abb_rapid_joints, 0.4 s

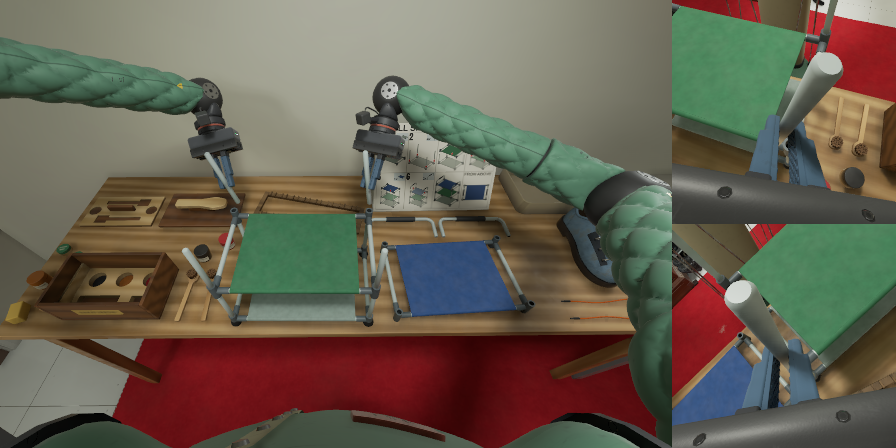R joints 66 36 -70 99 116 -103 -80, 658 -79 1078, -65 24 -72, 49 86 -15, 10. L joints 107 46 -129 97 -39 88 38, 661 268 1077, -70 -24 -67, -16 97 -19, 10. Torso joints 802. Base. Head 0 50. Camera 138 0 1559, 63 0 -77, 0 -100 0
T_ROB_R: MoveAbsJ [65.7,36.1,-70.0,98.9,115.5,-103.3,-80.3], vmax, fine, tool0;
T_ROB_R: g_MoveTo 10.5;
T_ROB_L: MoveAbsJ [106.9,45.6,-129.1,97.3,-38.8,88.2,38.5], vmax, fine, tool0;
T_ROB_L: g_MoveTo 10.5;
Set_torso [802.3];
Set_base [0.0,0.0,0.0];
Set_head [0.0,50.4];

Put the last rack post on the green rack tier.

T_ROB_R: MoveAbsJ [66.1,37.7,-72.2,99.9,116.6,-102.0,-94.3], vmax, fine, tool0;
T_ROB_R: g_MoveTo 0.5;
T_ROB_L: MoveAbsJ [103.5,48.8,-123.8,99.9,-44.3,87.5,56.4], vmax, fine, tool0;
T_ROB_L: g_MoveTo 0.5;
Set_torso [804.4];
Set_head [-0.1,50.3];
